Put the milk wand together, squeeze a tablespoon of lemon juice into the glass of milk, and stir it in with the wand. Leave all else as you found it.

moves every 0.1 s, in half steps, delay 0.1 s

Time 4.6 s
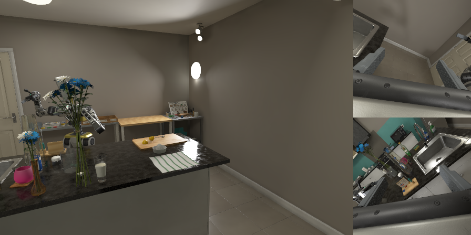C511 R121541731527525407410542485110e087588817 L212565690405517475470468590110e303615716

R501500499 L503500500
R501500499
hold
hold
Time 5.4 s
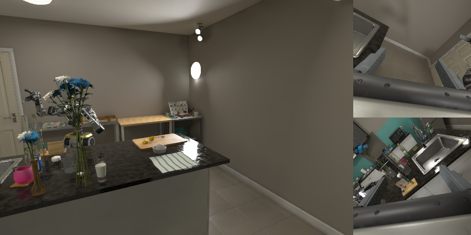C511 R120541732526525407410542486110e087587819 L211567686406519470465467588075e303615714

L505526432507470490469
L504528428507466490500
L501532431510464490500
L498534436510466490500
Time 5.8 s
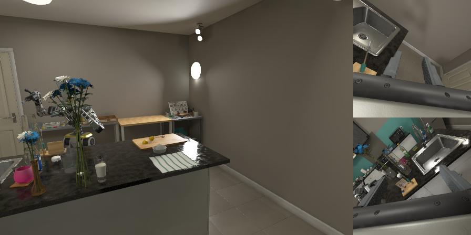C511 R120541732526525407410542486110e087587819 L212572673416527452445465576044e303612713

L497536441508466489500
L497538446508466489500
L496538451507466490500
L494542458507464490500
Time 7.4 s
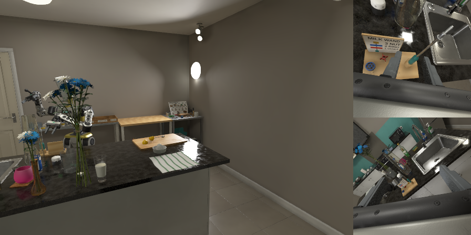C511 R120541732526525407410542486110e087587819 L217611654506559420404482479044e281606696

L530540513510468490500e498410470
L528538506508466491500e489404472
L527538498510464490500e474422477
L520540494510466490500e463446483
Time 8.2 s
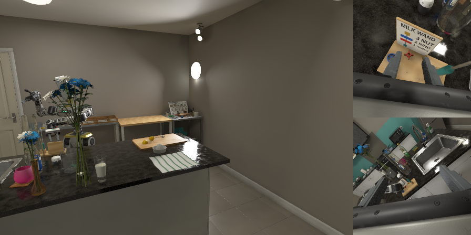C511 R120541732526525407410542486110e088587819 L227629654548564440423499437044e272581688

L507534490e496486499
L503518494501500501500e493490499
Le500498500
hold
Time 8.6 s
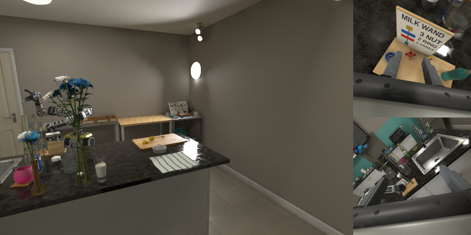C511 R120541732526525407410542486110e087587818 L229636652550564442424500435044e270578687

hold
L506510494e496490499
L511522486e497488500
L517532477e500502500
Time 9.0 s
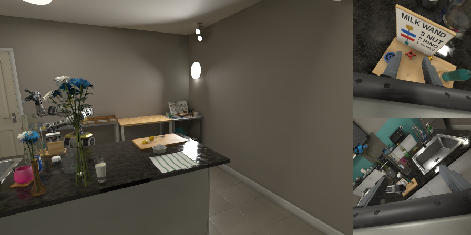C511 R120541732526525407410542486110e087587818 L230637651549564442424500435044e270577687

L520538474
L520538477
L514530483
L508520489
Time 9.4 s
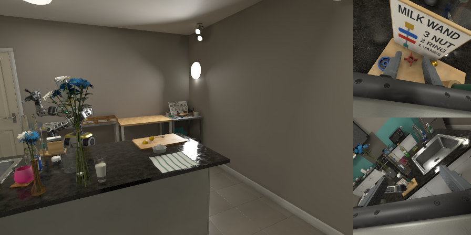C511 R120541732526525407410542486110e087587818 L234645646550564442424500435044e271579688

L506512494
L503506497
hold
hold
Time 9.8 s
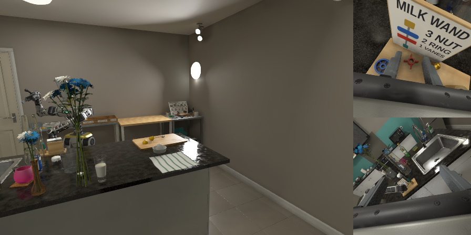C511 R120541732526525407410542486110e087587818 L235648645549565442424500435044e272581688

L500500500500500500481
hold
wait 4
L500496500
L499486501
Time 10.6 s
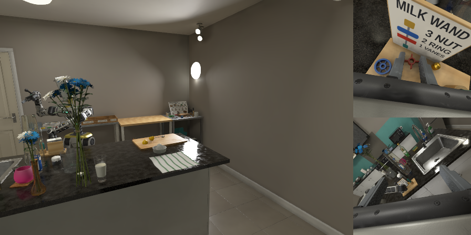C511 R120541732526525407410542486110e087587818 L235648645549565442424500435030e272581688

L497472503
L490448507
L483426511
L477410514e486438500
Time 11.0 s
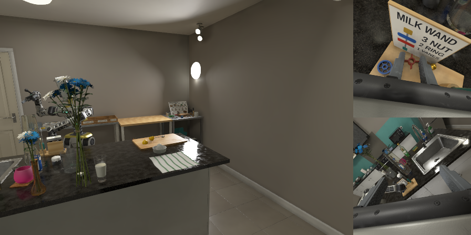C511 R120541731526525407410542486110e087587818 L234641646549565442424500435030e272578688

L473402516e473408504
L469400517e470404510
L469402517e472412517
L468408513500506500500e475414523
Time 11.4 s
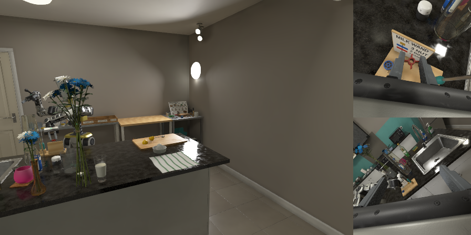C511 R120541732526525407410542486110e087587819 L228620649549564441424500435030e268560689

L468416507500512500500e482424527
L466432503500522500500e496448521
L465444496500532500500
L465450493500536500500
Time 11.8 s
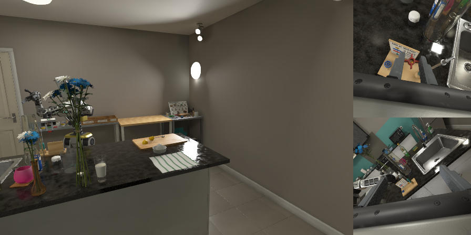C511 R120541732526525407410542486110e087587819 L221602651544564437418500443030e265545694

L462450493500536500500
L462450493500536500500
L465454493500534500500
L473470490500528500500
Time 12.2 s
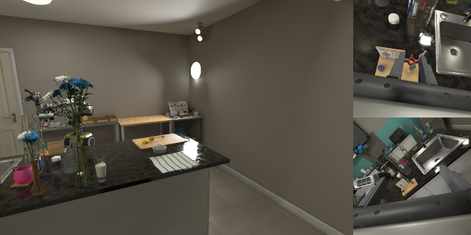C511 R120541732526525407410542486110e087587819 L212591649525564428405500467030e268540697

L482488487499518501500
L491504489499510501500e507516493
L499512490e504514493
Le500506497
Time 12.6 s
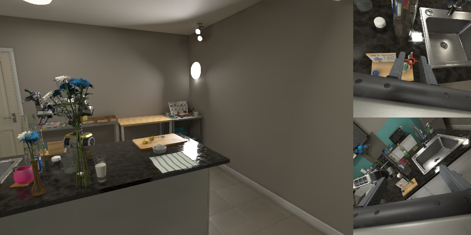C511 R120541732526525407410542486110e087587819 L208587647513564424402500482030e271540697

hold
L500500500
hold
L501502496
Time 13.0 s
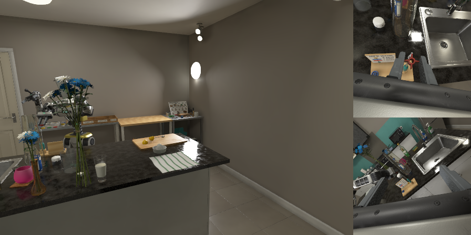C511 R120541732526525407410542486110e087587819 L208588646513564424402500482030e271541697

L503502486
L504504476
L506504472
L504504473
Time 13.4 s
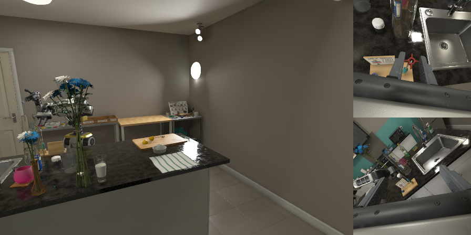C511 R120541732526525407410542486110e087587819 L209589643513564425402500482030e272542696

L503504483
L500504494
L500506500
L499508501
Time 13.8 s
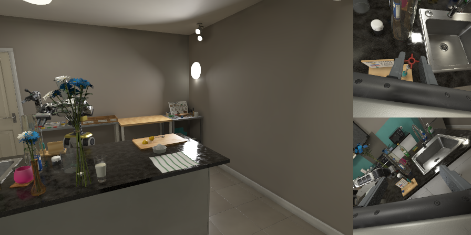C511 R120541732526525407410542486110e087587819 L209590640513564424402500482030e272543695

L500508500
L500508500
L500512500
L500516500
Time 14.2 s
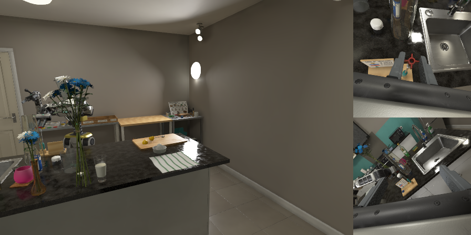C511 R120541732526525407410542486110e087587819 L209592640513564424402500482030e272544695

L500518500
L500520500
L500520500
L500518500
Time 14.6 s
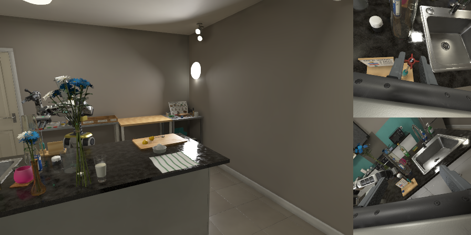C511 R120541732526525407410542486110e087587819 L209596640513564424402500482030e271546694

L500510500
L500504500
hold
hold
L500500500500500500514
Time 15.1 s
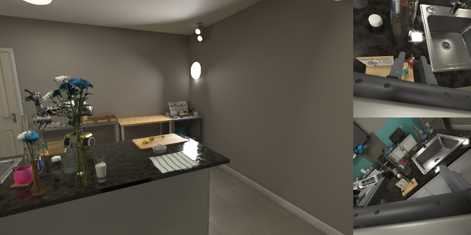C511 R120541732526525407410542486110e087587819 L209598640513564424402500482030e271547694

hold
hold
hold
L500500503
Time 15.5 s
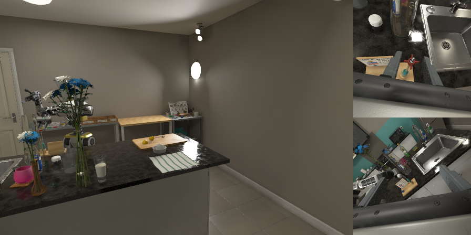C511 R120541732526525407410542486110e087587819 L209598640513564424402500482044e271547694

L497498514
L496496530
L497498545
L504506552e501486507
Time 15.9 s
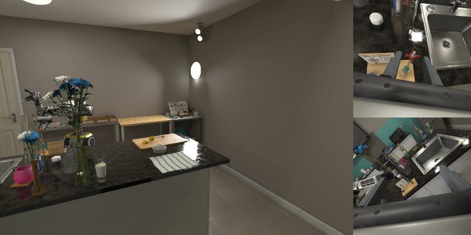C511 R120541732526525407410542486110e087587819 L209597644513564424402500482044e271546694

L526526548
L547548538
L560562531501496499500
L561566529501492499500
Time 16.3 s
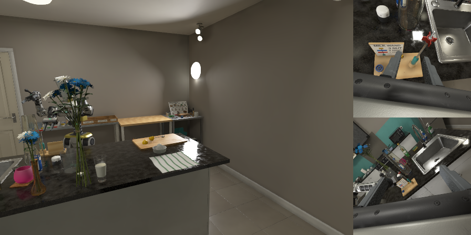C511 R120541732526525407410542486110e087587819 L216605654513564424402499482044e276546695

L557566528500482500500
L554564525500472500500
L550562524500468500500e489532486
L547562524500468500500e486534486
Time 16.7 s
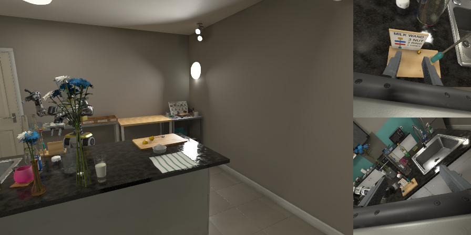C511 R120541732526525407410542486110e087587819 L228619660525564428406499467044e280554693

L541562521501472499500e487538487
L533562515501480499500e489538489
L517548508500488500500
L504532501
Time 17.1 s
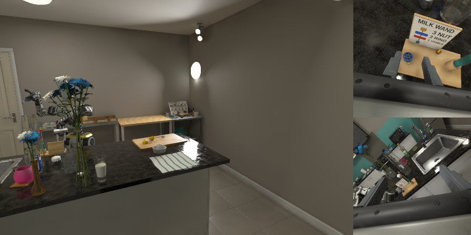C511 R120541731526525407410542486110e087587819 L236632664538564434413500450044e277561690

L500518500
hold
hold
hold
L503506494
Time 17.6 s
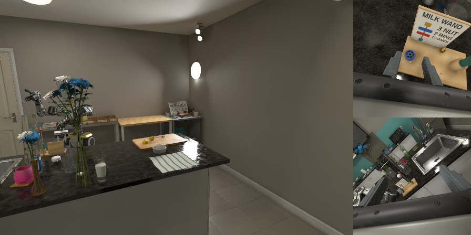C511 R120541732526525407410542486110e087587819 L236636664539564434414500449044e276564689

L506516489
L511528483
L514534480
L514532480
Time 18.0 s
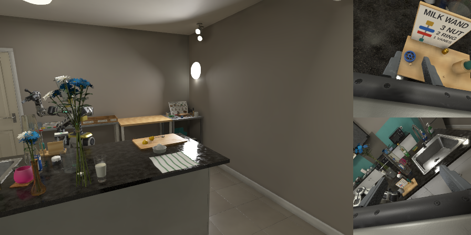C511 R120541732526525407410542486110e087587819 L238640662539564434414500449044e277566689

L511530480
L510524484
L506518489
L504514493
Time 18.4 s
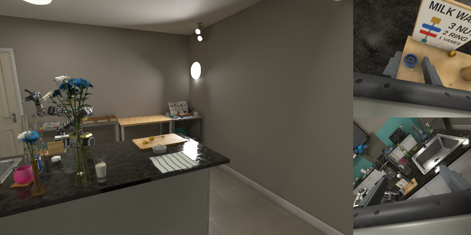C511 R120541732526525407410542486110e087587819 L240646658539564434414500449044e279570689

L503510494
hold
hold
hold
L500500500500500500481
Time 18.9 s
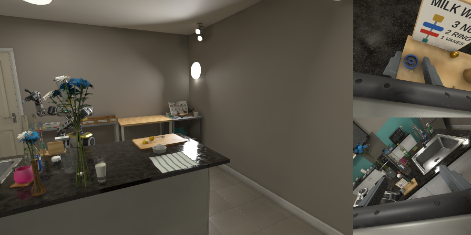C511 R120541732526525407410542486110e087587819 L241648657539564434414500449044e279571689

hold
hold
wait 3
L499492501
L499480501
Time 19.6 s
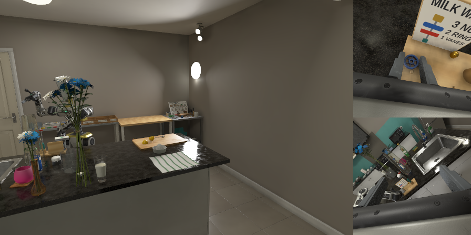C511 R120541732526525407410542486110e087587819 L241648657539564434414500449031e279571689

L493462501e500472503
L482440502e492460503
L469422500
L459412496
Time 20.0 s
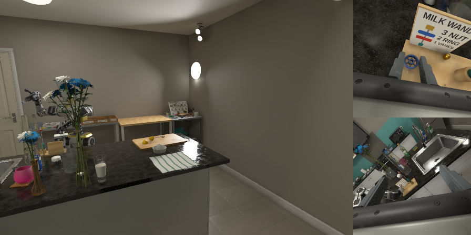C511 R120541732526525407410542486110e087587819 L239639657538564434414500450031e279566690

L453408493
L452406495
L452406495500502500500e472446511
L452408492
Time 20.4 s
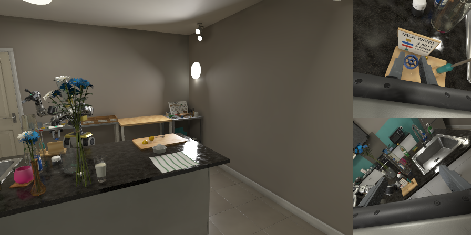C511 R120541732526525407410542486110e088587819 L229619656539564434414500449031e274556691

L450414488500510500500
L449420483500524500500
L449424480500534500500
L448426479500536500500
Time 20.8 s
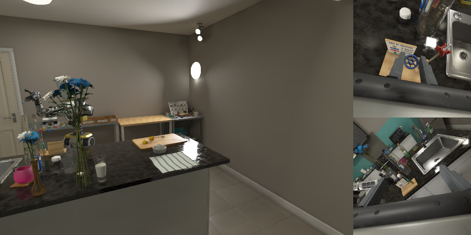C511 R120541732526525407410542486110e087587819 L217598653530565430408500461031e270544695

L455440478499532501500
L469464478499524501500
L483486480500514500500
L494504486
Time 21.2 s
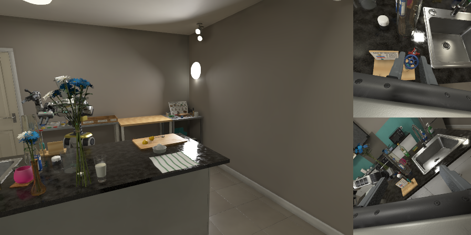C511 R120541732526525407410542486110e087587819 L208587648515564425402500481031e271542696

L500510492
hold
hold
L500502500
